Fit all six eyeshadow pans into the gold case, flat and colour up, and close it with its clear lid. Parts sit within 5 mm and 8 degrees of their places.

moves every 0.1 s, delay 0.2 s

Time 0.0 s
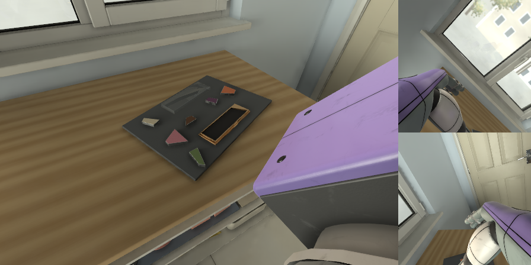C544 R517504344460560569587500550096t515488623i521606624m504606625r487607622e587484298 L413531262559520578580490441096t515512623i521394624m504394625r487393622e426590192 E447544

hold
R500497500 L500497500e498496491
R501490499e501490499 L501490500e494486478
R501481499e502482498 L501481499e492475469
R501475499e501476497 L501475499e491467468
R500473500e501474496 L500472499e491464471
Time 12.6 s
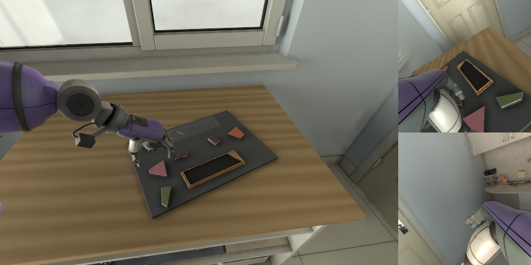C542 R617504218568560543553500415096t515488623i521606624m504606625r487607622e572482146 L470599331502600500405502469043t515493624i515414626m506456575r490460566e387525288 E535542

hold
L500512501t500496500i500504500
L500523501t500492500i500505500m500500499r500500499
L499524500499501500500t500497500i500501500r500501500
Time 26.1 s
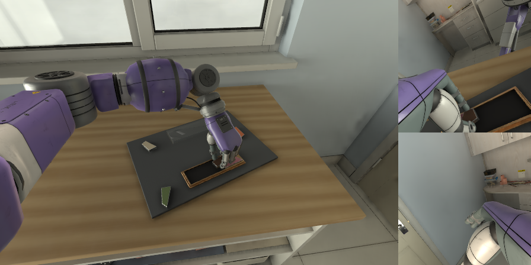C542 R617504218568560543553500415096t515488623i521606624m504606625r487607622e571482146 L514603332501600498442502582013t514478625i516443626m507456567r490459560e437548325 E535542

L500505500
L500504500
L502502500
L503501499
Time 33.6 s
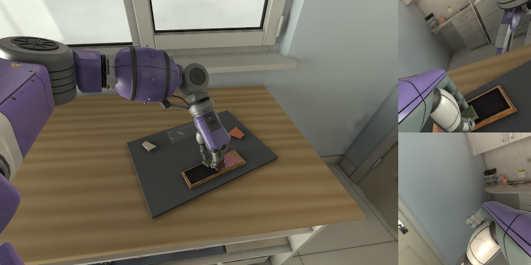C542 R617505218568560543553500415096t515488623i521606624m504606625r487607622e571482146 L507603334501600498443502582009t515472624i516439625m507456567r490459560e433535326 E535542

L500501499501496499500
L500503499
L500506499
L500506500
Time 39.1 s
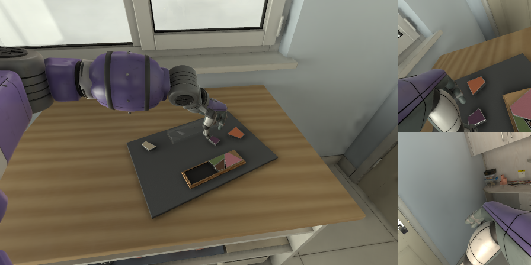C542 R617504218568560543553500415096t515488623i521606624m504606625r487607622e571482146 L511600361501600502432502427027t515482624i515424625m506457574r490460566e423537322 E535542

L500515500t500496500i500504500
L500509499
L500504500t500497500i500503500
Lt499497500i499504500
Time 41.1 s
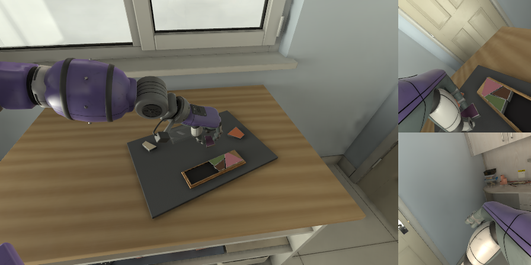C542 R617505218568560543553500415096t515488623i521606624m504606625r487607622e572482146 L506596347516595527402518494009t515471625i515437626m506456569r490460561e406533312 E535542

L491500475502538512500
L490503472498544516500
L490506470493548517500
L490508471489548517500e539499525
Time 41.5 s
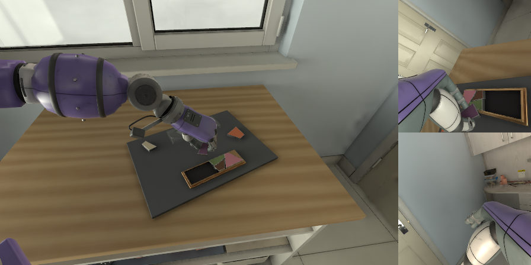C542 R617504218568560543553500415096t515488623i521606624m504606625r487607622e572482147 L502596337516595527411503545010t515472625i516438626m506456567r490459560e408533313 E535542

L492512475486541515500e541498524
L495516483486530512500
L497515491490517507500
L499508496495508503500
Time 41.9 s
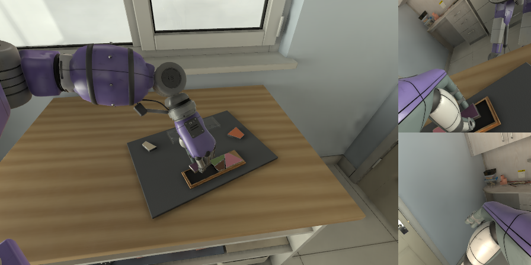C542 R617505218568560543553500415096t515488623i521606624m504606625r487607622e571483147 L497600325505600505453498588010t515472625i516438626m506455567r490459560e423533322 E535542

hold
L500500500500500501500
L500500500
hold
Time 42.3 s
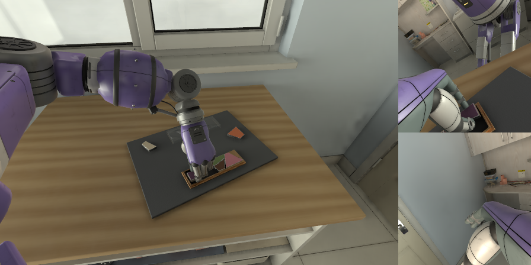C542 R617504218568560543553500415096t515488623i521606624m504606625r487607622e571482146 L497603324501600499462502593010t515472625i516438626m506455567r490459560e426534323 E535542

L500500500499499500500
L501501501
L501503501499499501500
L501505500
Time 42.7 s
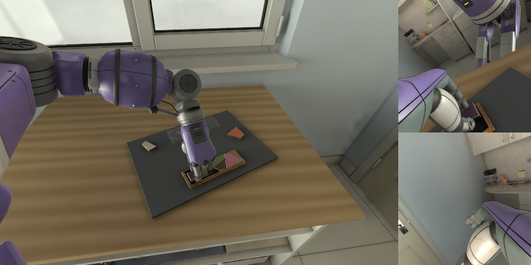C542 R617504218568560543553500415096t515488623i521606624m504606625r487607622e571482146 L497603324501600498462502592010t515472625i516438626m506455567r490459560e426534323 E535542

L500506500
L500505500
L500503499
L500502497
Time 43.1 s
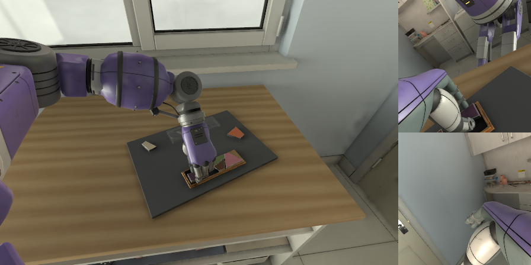C542 R617504218568560543553500415096t515488623i521606624m504606625r487607622e571482146 L497605324500600497461502592010t515472625i516438626m506455567r490459560e427535324 E535542

L499501497
Lt501493498r500499499
hold
hold
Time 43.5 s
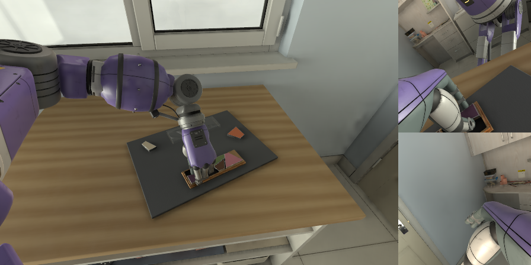C542 R617504218568560543553500415096t515488623i521606624m504606625r487607622e571482146 L497606323500600497461502592010t515472625i516438626m506455567r490459560e427535323 E535542

Lt501496499i500503499
Lt500500501i500500501r500501501
Lt500501500i500499500
L500499500t500501500i500498500
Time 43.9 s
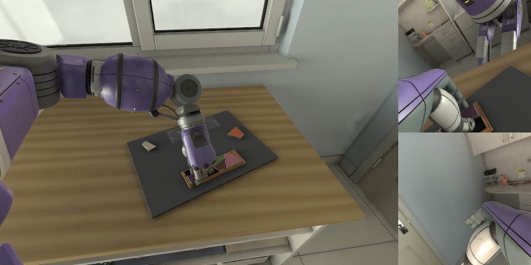C542 R617504218568560543553500415096t515488623i521606624m504606625r487607622e571482146 L497606323500600497461502592011t515472625i515437626m506455567r490458559e427535323 E535542

L500494500t500502499i500498499
L500490500t500503500i500497500
L500487500t500508500i500491500m500500502r500500502
L499486501501499499500t500512500i499486500m500501505r500501504
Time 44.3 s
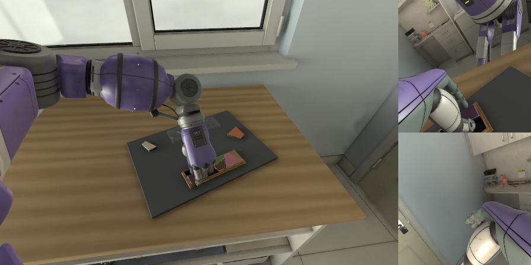C542 R617504218568560543553500415096t515488623i521606624m504606625r487607622e571482146 L497604323500600497461502592014t515474624i516435625m506455567r490459560e426535323 E535542

L492482505506497497500t500515500i499483500r500501505
L482480511511494494500t500512500i499486500m500501505
L467482523516490493500i500492500m500500503r500500502
L454487533517486494500r500500501
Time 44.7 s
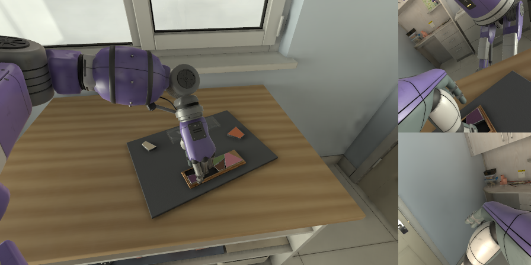C542 R617505218568560543553500415096t515488623i521606624m504606625r487607622e571482146 L495598324502600503459499591035t515488625i515419626m506456571r490460564e419532320 E535542

L448493540512483497500r500500501
L449498542504483499500
L451504543493484501500
L452508542485485502500e505499506
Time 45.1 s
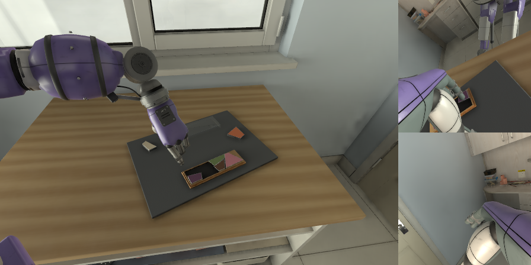C542 R617504218568560543553500415096t515488623i521606624m504606625r487607622e572483147 L477593339507597523441486579042t515493625i515414626m506456574r490460566e402532308 E535542

L464514533482488502500
L479517522485493502500
L490515511490497502500
hold
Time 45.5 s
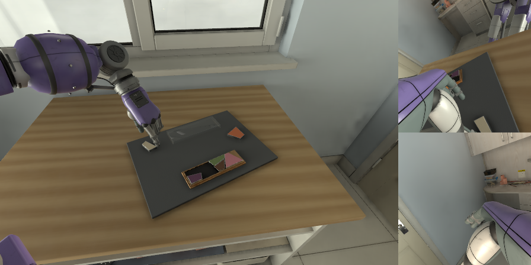C542 R617505218568560543553500415096t515488623i521606624m504606625r487607622e572483146 L460597353502600504426499568042t515493625i515414626m506456574r490460566e407533312 E535542

hold
hold
L500510500t500499500i500501500
L500519500t500497500i500503500
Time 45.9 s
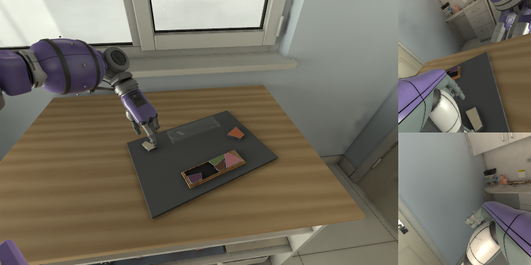C542 R617505218568560543553500415096t515488623i521606624m504606625r487607622e572482147 L458600355501600499426502567042t515493625i515414626m506456574r490460566e409533314 E535542

L500520500
L501514500t500497500i500503500
L501508500t500497500i500504500
L500505500t500497500i500504500
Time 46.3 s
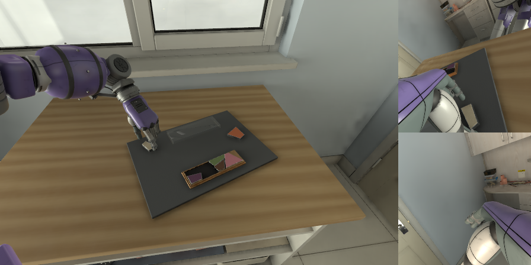C542 R617505218568560543553500415096t515488623i521606624m504606625r487607622e572482146 L458606355501600499426502567039t515490625i515417626m506456574r490460566e410535315 E535542

Lt500497500i500504500
Lt500497500i500505500
Lt500497500i500505500
Lt500496500i500506500
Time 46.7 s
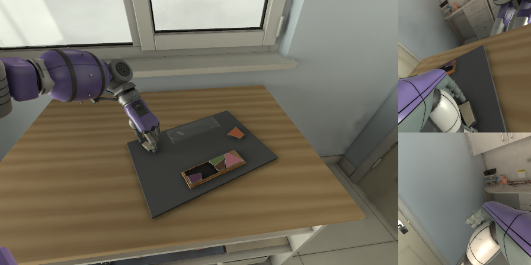C542 R617505218568560543553500415096t515488623i521606624m504606625r487607622e572482147 L458608355501600499426501567034t515488625i515421626m506456574r490460566e411536315 E535542

Lt500495500i500506500
Li500507500
Li500507500
Lt500494500i500507500
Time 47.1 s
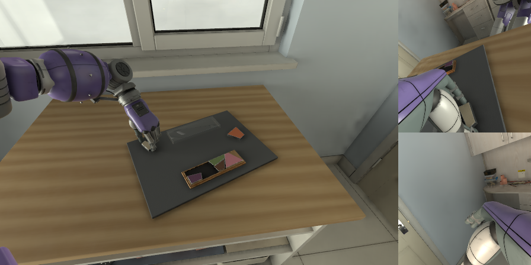C542 R617505218568560543553500415096t515488623i521606624m504606625r487607622e572482147 L458608355501600499426501567030t515487625i515428626m506456574r490460566e410536315 E535542

Lt500496499i500504499
L500500500t501493499i501507498m500500498r500500498
L500494500m500500497r500500497
L501486499501499500500t501491499i501508498m500500497
L507479494507494499500m500500497r500500497
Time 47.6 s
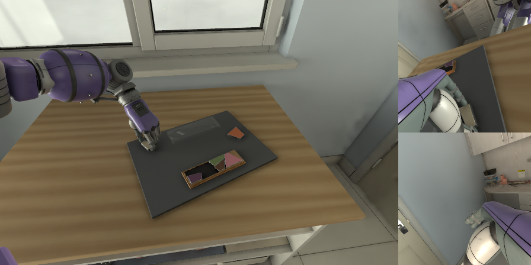C542 R617505218568560543553500415096t515488623i521606624m504606625r487607622e572482146 L458608355501600499426502567027t515486624i515431626m506456573r490460565e410535315 E535542

L515477487513487498500
L528479477516476495500m500500497r500500497
L540484469516467491500
L544490468510465488500
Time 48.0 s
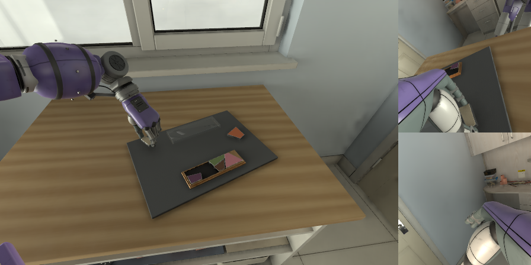C542 R617505219568560543553500415096t515488623i521606624m504606625r487607622e572482146 L463600352502599511418495557027t515486624i515431626m506456569r490460561e399533305 E535542

L543495470503467487500t500492499m500500498r500499499
L540499473497470489500
L539503475491471492500
L536506479486473495500
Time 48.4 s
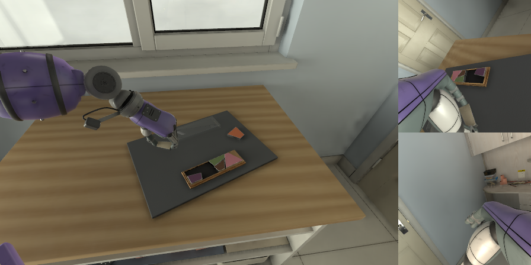C542 R617505218568560543553500415096t515488623i521606624m504606625r487607622e572482147 L480596340507597524401504513027t515485624i515431626m506456567r490459559e392533297 E535542

L532512482484475498500
L524519488485481503500
L515518493488488504500e521502522
L507511497493494502500
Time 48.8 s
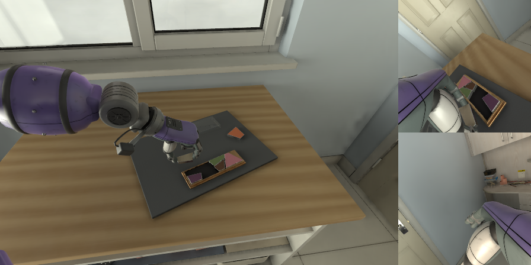C542 R617505218568560543553500415096t515488623i521606624m504606625r487607622e571482147 L493599331505599509403507476027t515486624i515431626m506456566r490459559e399534305 E535542

hold
hold
L500500500
L501501500
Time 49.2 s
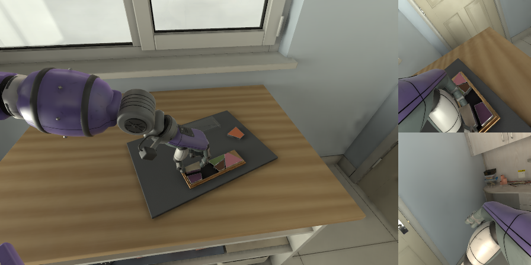C542 R617505218568560543553500415096t515488623i521606624m504606625r487607622e572482147 L496603330502600501405502468027t515486624i515431626m506456566r490459559e402534308 E535542

L502502500
L502504500
L501505500
L500504500
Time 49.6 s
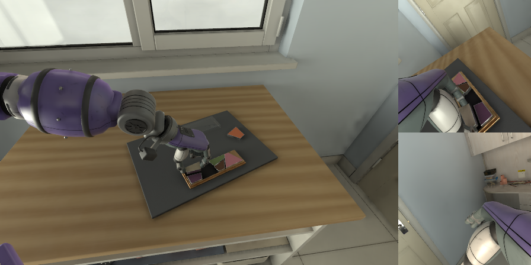C542 R617505218568560543553500415096t515488623i521606624m504606625r487607622e571482146 L496604330502600501405502468027t515486624i515431626m506456566r490459559e402534308 E535542

L501502499
L501502498
L500503499
L499504500
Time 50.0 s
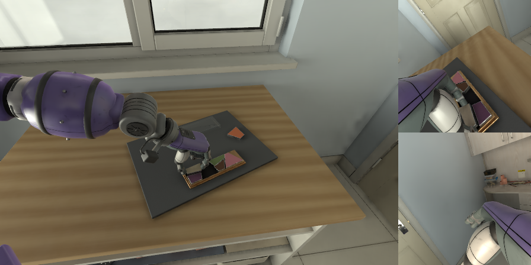C542 R617505218568560543553500415096t515488623i521606624m504606625r487607622e572482146 L497605329502600501405502468027t515486624i515431626m506456566r490459559e403535309 E535542

L497502500
L497501499
L497501499
hold
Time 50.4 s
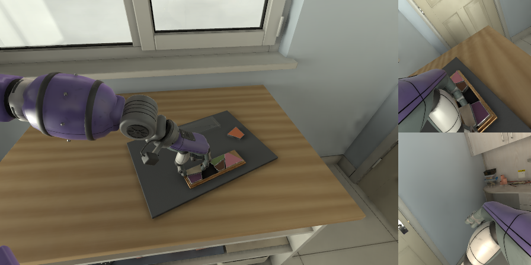C542 R617505218568560543553500415096t515488623i521606624m504606625r487607622e571482147 L496606329502600501405502468027t515485624i515431626m506456566r490459559e402535308 E535542

hold
hold
L500500500500500501500t500496500i500505499
Lt500501500i500501500
Li500499500
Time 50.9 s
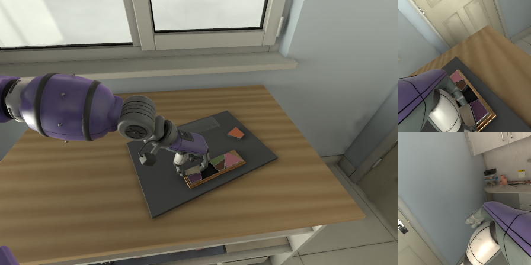C542 R617505218568560543553500415096t515488623i521606624m504606625r487607622e571482146 L496606329502600501405502468026t515485624i515431626m506456566r490459559e402535308 E535542

L500499500t500502500i500498500
L500495500t500502500i500498500
L500490500t500503500i500498500
L500487500t500507500i500488500m500500503r500501503
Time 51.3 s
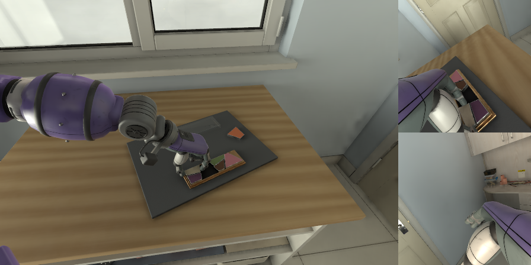C542 R617505218568560543553500415096t515488623i521606624m504606625r487607622e572482146 L496606329501600501405501468029t515487624i515428626m506456566r490459559e402535308 E535542

L500486500500499499500t500510500i500485500m500500505r500501505
L503485504504493498500t500507500m500500506r500501505
L507485508507486496500t500502500m500500505r500500504
L513487514509477493500t500498500
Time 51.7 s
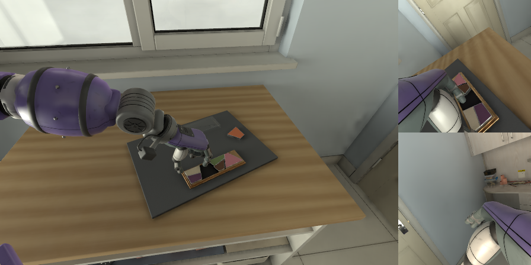C542 R617505218568560543553500415096t515488623i521606624m504606625r487607622e572482147 L496601329502600501406502467043t514495624i515416626m506456570r490460563e401534307 E535542

L518489519510469490500m500500502
L522491523510462487500
L525492526509459484500
L526494527506457483500
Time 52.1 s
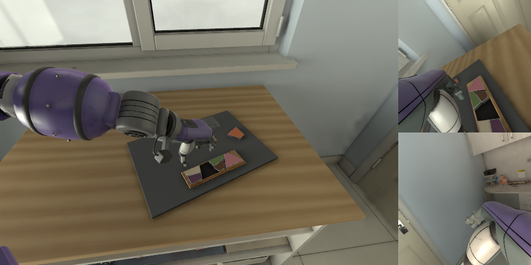C542 R617505218568560543553500415096t515488623i521606624m504606625r487607622e572482147 L502596336509598516424517438044t514494624i515413626m506457574r490460566e407536312 E535542

L526496528502458484500
L526498529497457486500
L527500530492457489500e565512522
L528503532488457492500e570506517
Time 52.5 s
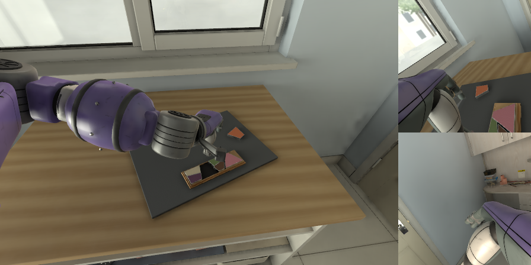C542 R617505218568560543553500415096t515488623i521606624m504606625r487607622e572482147 L512593348517594529477533409044t514494624i515413626m506457574r490460566e427543323 E535542

L528504533485457496500e573503511
L526506530483459499500e571504504
L523507525484464502500e568501499
L521507522486468503500
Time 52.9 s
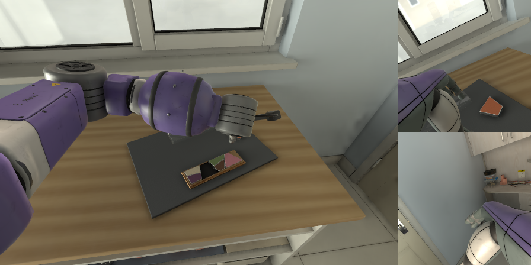C542 R617505218568560543553500415096t515488623i521606624m504606625r487607622e572482147 L523595360511597521537516408044t514494624i515413626m506457574r490460566e456546327 E535542

L517510518488475504500
L511513512491483505500
L505510507495491504500
hold
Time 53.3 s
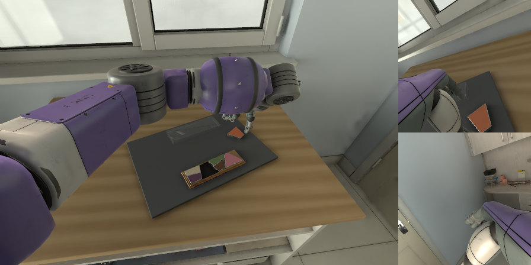C542 R617504218568560543553500415096t515488623i521606624m504606625r487607622e571482146 L531598368501600504571502429044t514494624i515413626m506457574r490460566e479546324 E535542

hold
L500500500
L500502500t500497500i500501500
L500510500500501499500t500495500i500503500
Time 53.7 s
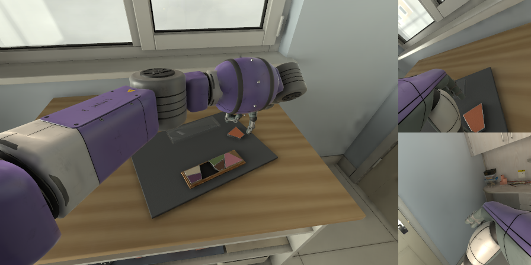C542 R617504218568560543553500415096t515488623i521606624m504606625r487607622e571482146 L531600369498600501574502433044t514494624i515413626m506457574r490460566e482546323 E535542

L500518500
L500519500t500496500i500503500
L500515499t500496500i500503500
L500508500i500504500
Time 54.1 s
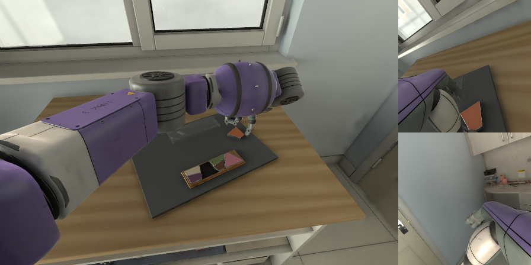C542 R617504218568560543553500415096t515488623i521606624m504606625r487607622e571482146 L531605369499600501574502432039t514490624i515415626m506457574r490460566e482549322 E535542

L500504500t500497500
Lt500497500i500504500
Lt500497500i500505500
Lt500496500i500506499
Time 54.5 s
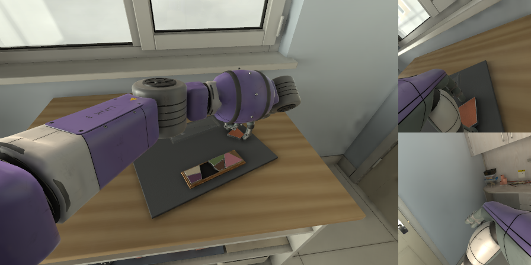C542 R617504218568560543553500415096t515488623i521606624m504606625r487607622e571482146 L531608369499600501574502432033t514486624i515419626m506457574r490460566e482550322 E535542

Lt501496500i500506500
Lt501496500i500506500
Lt501500500i501500500
Lt501496499i501504499m500500499r500500499
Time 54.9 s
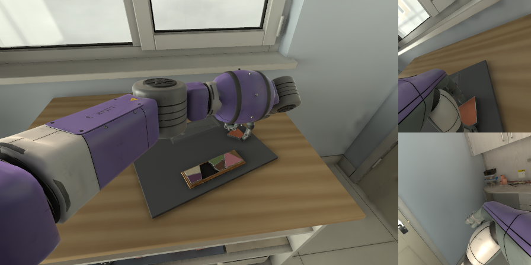C542 R617504218568560543553500415096t515488623i521606624m504606625r487607622e571482146 L531608369499600501574502432028t515484624i515425626m506457574r490460566e482550322 E535542

Lt501494499i501505499m500500497r500500497
Li500506499
L500499500t500494500m500500497r500500497
L500494500m500500497r500500497
L500487500500501500500m500500497
L498484497502507499500m500500497r500499498
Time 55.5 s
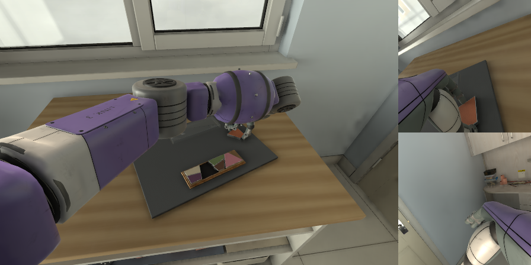C542 R617504218568560543553500415096t515488623i521606624m504606625r487607622e571482146 L531608369499600501574502432026t515483624i515426625m506456571r490460562e482550322 E535542

L496485494504514498500
L491488489507526498500e454493513
L489490485509536498500e444491512
L487492481511542499500
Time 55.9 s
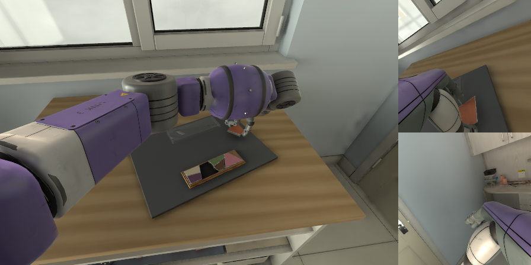C542 R617504218568560543553500415096t515488623i521606624m504606625r487607622e571482146 L530601368501600505564503423026t515482625i515426625m506456567r490459560e471547326 E535542

L487492479513544499500
L486494478514545501500
L486495478515546502500e438491492
L488496479514545504500e443489488
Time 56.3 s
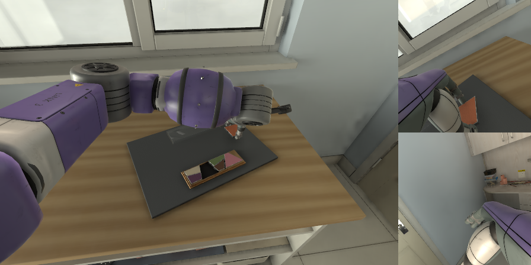C542 R617505218568560543553500415096t515488623i521606624m504606625r487607622e571482146 L525598361510598520510519402026t515482625i515426625m506456567r490459560e445545327 E535542

L487496479514545506500e444489484
L487497481513543508500e450489482
L487498482511543510500e456488481
L488499483509543511500e465483483
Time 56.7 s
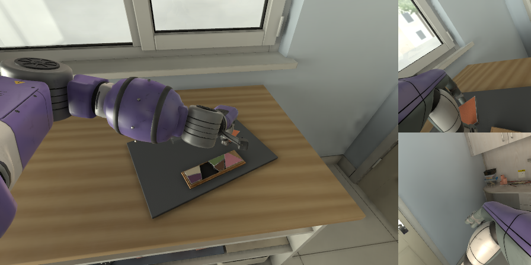C542 R617505218568560543553500415096t515488623i521606624m504606625r487607622e572483146 L520596352519593530450536421026t515482625i515426625m506456567r490459560e423541321 E535542

L489500484507542512500
L491500487504536510500
L494499491501526508500
L496500494500520506500
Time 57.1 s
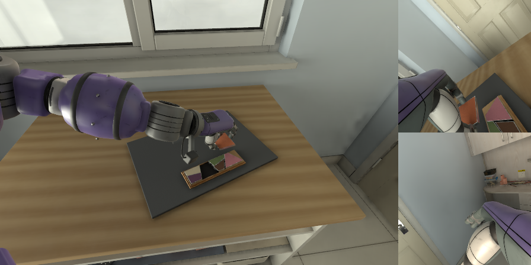C542 R617505218568560543553500415096t515488623i521606624m504606625r487607622e572482146 L515596345522593530410531469026t515482625i515426625m506456567r490459560e412534316 E535542

L496501495500518506500
L495501495500518506500
L495500495500517506500e508483503
L496501495500517506500t499495499m500499499r500499499e506494503
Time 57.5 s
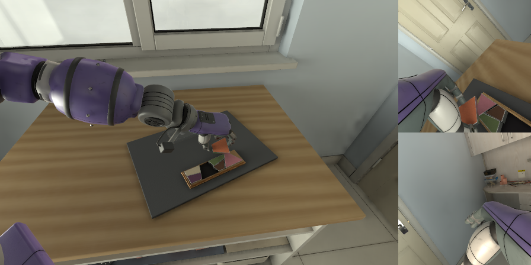C542 R617505218568560543553500415096t515488623i521606624m504606625r487607622e571482146 L513596342521595524403523497026t515482625i515426625m506456567r490459560e413526316 E535542

L496502494499518506500e503505503
L496502493498518505500e503509503
Re500501500 L496501493498517505500e503511503
L495502491498523507500
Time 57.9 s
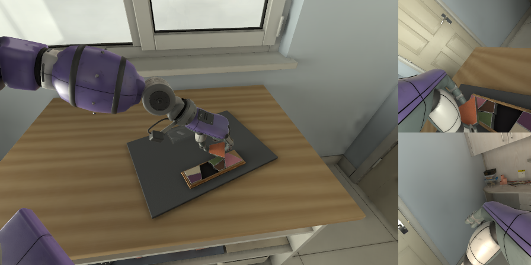C542 R617505218568560543553500415096t515488623i521606624m504606625r487607622e571483146 L511597339519596519403515521027t514483624i515426625m506456566r490458559e414526317 E535542

L492504488496534510500
L491506485494542510500
L491507485492545509500
L492509487493538507500e537503515
